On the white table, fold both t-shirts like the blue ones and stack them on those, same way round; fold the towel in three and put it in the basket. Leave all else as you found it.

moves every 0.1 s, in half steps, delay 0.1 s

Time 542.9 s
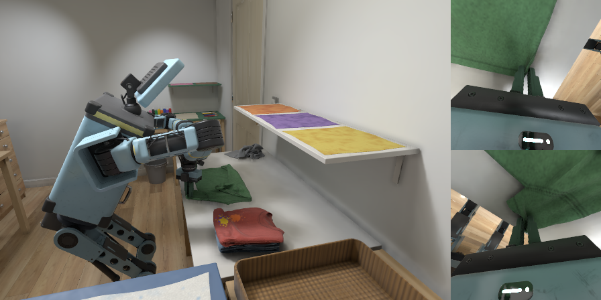C520 R455657518496600491592500461009e484567459 L454657589502600495403500474009e407596654

R500504500500500500497 L500502500500500500497
L500504500
R500502500
L500502500
R500502500500500500505
L500502500500500500505
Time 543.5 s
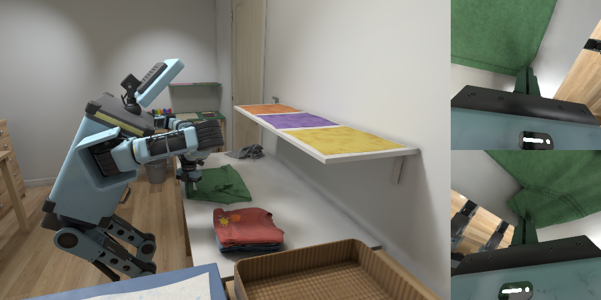C520 R455657518497600491592500461004e484567459 L454657589501600495403500474002e407596654

hold
R500504500
L500504500
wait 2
R503490500502496504500 L500496500
R504476501502492507500 L502488501
R506466502502490507500 L503482502
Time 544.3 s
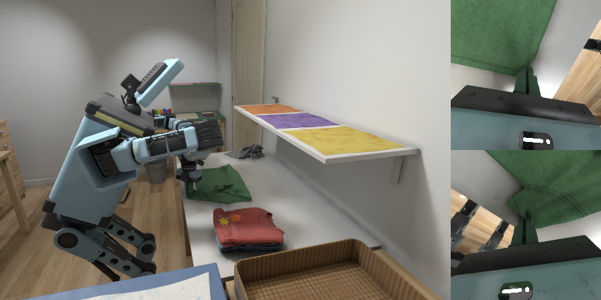C520 R455655518495600492593502463004e484566457 L454656589501600495403500474002e407596654

R509464502504490508500 L504480501
R513464503503488510500 L504480501
R515464504503488510500 L506482502500502503500
R515468504503486510500 L508484503
R519470505504484508500 L509486502499500504500
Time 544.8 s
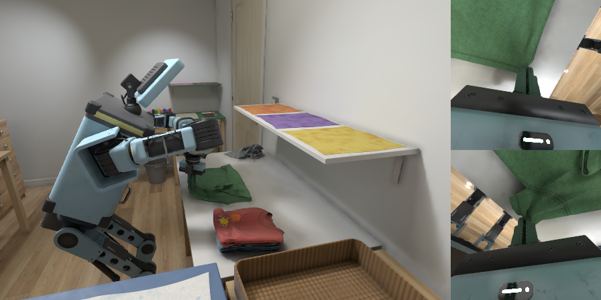C520 R458646519488599494596510473004e483564451 L455651590500600495403499475002e408594654

R522470504504482508500 L510486503501500506500
R525472507504482508500 L510488503502500507500
R529474508501484508500 L512490504501500506500
R531476509502484507500 L515490504499500507500
R533480510502484507500e500500503 L515492504499500507500
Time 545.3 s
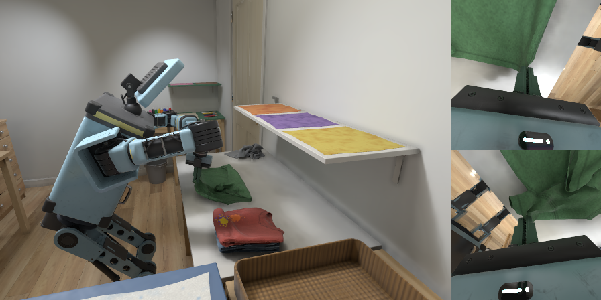C520 R465638520481598494598518489004e483564449 L458648591495600495403494475002e412592653

R534482509502484507500e499496507 L515494504501500506500
R532486507502486504500e501502508 L515496504502500504500
R527488508502488504500e502506507 L513496503500500503500
R516494505 L509498502500500503500
R506498502502498501500
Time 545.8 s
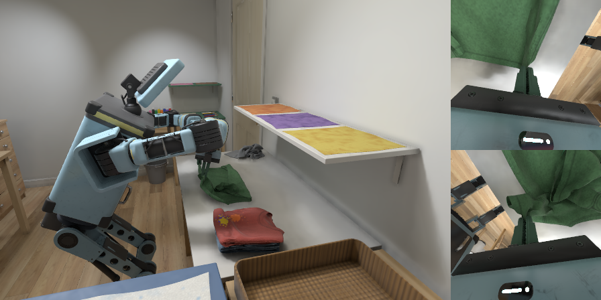C520 R473634523476597493597524502004e483565451 L462646592490599495404490475002e415592651

hold
hold
hold
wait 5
R509492502501494498500 L504498501499500502500
R519484505504488498500 L506496502
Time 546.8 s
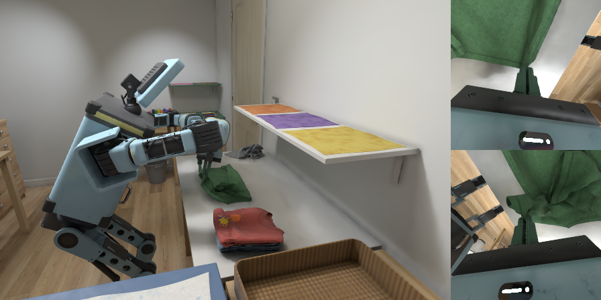C520 R474633523476597494597524504004e483565450 L462646592490599496404489475002e415592651

R525484507506484499500 L509496502500500503500
R525486507506482499500 L509498502501500506500
R529488508507480498500 L509498502
R531490509507480498500 L510498503500500503500
R534496509505480496500 L513500503499500504500
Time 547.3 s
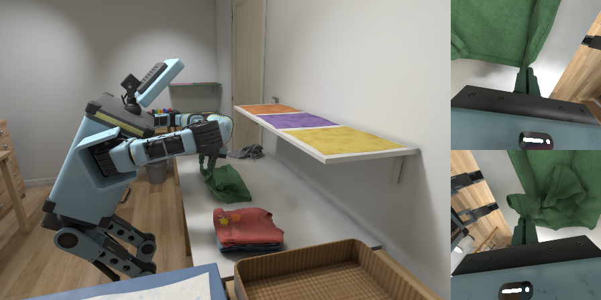C520 R481629525479598496595522521004e484565451 L465645592487599496404486475002e417591649

R537500508505480496500 L513500503498500506500
R540506511507480498500 L513502503499500507500
R541510512508478499500 L514502505499500507500
R540512511506478499500 L515504504499500507500
R537514508506480499500 L515504504498500506500
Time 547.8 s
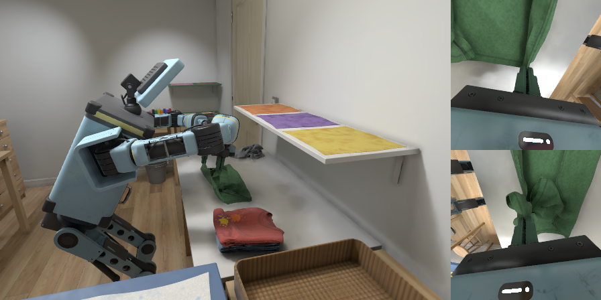C520 R492630528481598498590519540004e485569454 L468645593481598494405480475002e421592647

R534518509507480501500 L512506504497500508500
R529518508506480502500 L510506503498500509500
R525520507506482502500e504512518 L512508501499500507500
R522522507506482502500 L510510503498500506500
R521524506506484502500 L508512503498500506500e513500490
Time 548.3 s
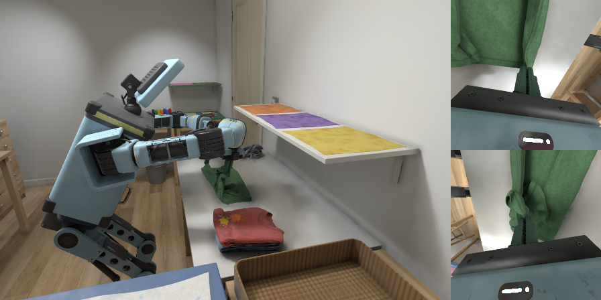C520 R500635530479598499580517557004e485574458 L472647594474596493407473475002e424594644

R518522503503486502500 L509510502498500506500
R509512502502492501500 L506506502
R502504501
hold
hold
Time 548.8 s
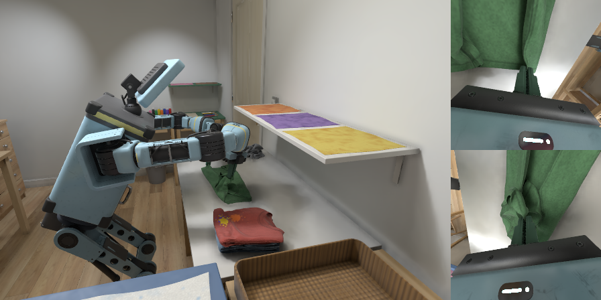C520 R503639531478598500575517564004e486576460 L473649595471595491408470475002e425593643

R507506498500498503500 L503502500500500503500
R511512496504496505500 L506506499501500506500
R512516497504496505500 L506508499499500507500
R515516497502498507500 L504508501498500506500
R515516497504496508500 L504508501498500506500
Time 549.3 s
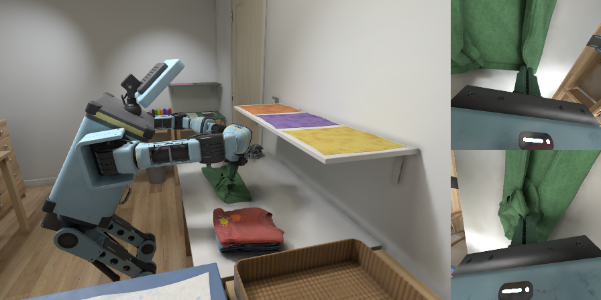C520 R505642530474597501573519566004e486579461 L474650594467594491409466475002e427594641

R514516495505496506500 L504510501499500507500
R515516494505496506500 L504510501
R515516494505496509500 L504508501499500504500
R512514497507498508500 L504508501498500506500
R511512499504498505500 L503506502498500506500
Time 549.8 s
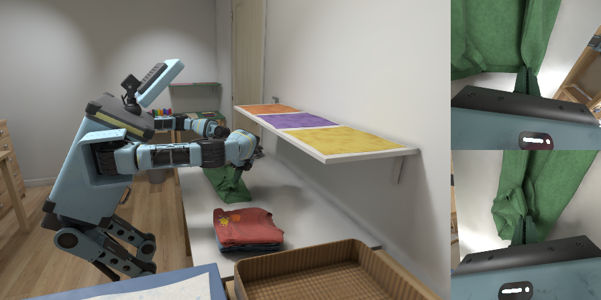C520 R509646529466594504569521569004e486584462 L475653595462592490411461476002e429596639

R508508499 L502504501
hold
hold
hold
R501500498502500501500
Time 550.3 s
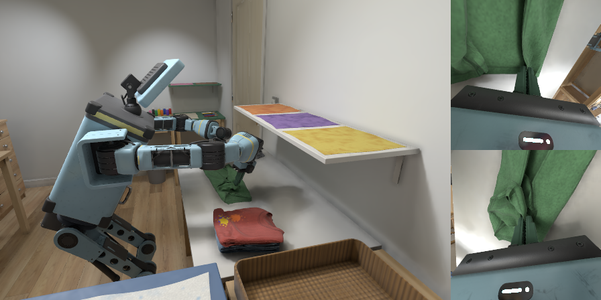C520 R510647529465594505568522570004e486585463 L476653595460591490412459476002e430596638

hold
R500500500500500500510 L500500500500500500510
R499500502500500500504 L500500500500500500505
L500500500500500500507
hold
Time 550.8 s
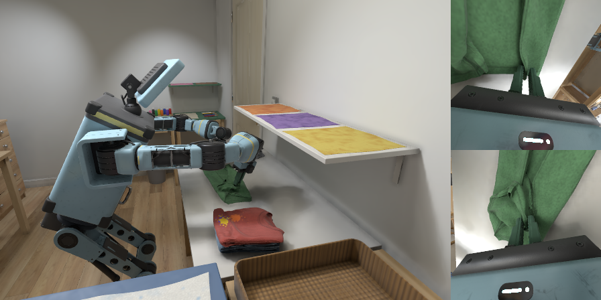C520 R510647529465593506568522570005e486585463 L476653595461591490412459476012e430596638

R500500500500500500508
hold
hold
hold
R500500500500500500507 L500500500500500500506
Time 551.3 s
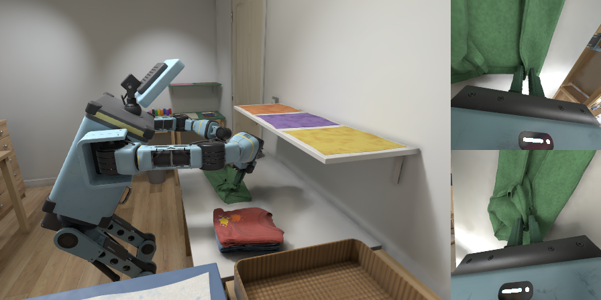C520 R510647529465593506568522570013e486585463 L476653595461591490412459476012e430596638

hold
hold
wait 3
R503490500499500492500 L504490501501500496500
R504480501496498482503 L510480500502500491503
R504476501496500476500 L513474503503502490500
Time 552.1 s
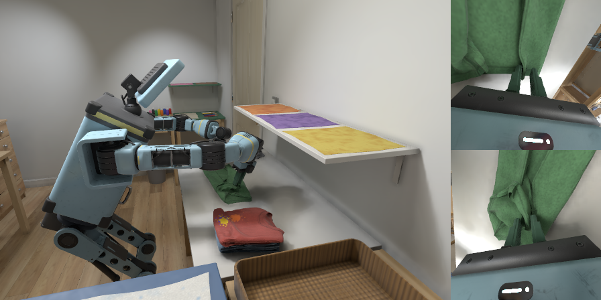C520 R511646529469595505569519570021e486583461 L476652595463592490411461476018e430595639

R504476501496500476500 L512472504503500490500
R506474499498498476500 L510470503504500488500
R501474498500496477500 L509468505504500485504
R495474496504496478500 L507466508504500485500
R490474497506494479500 L505466509504500485500
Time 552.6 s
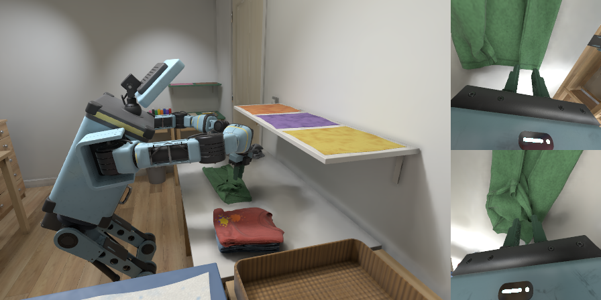C520 R512639529491600503570504571023e486575455 L479644596474596493407473475025e428591641

R483474492506492479500 L505464509504500485500e482474517
R477476490506492482500 L506466512504500485503
R473478489506494482500 L505466514504500485500
R471480488505494484500 L503470515504500485500
R471482488504494485500e490478470 L503470512503500487500
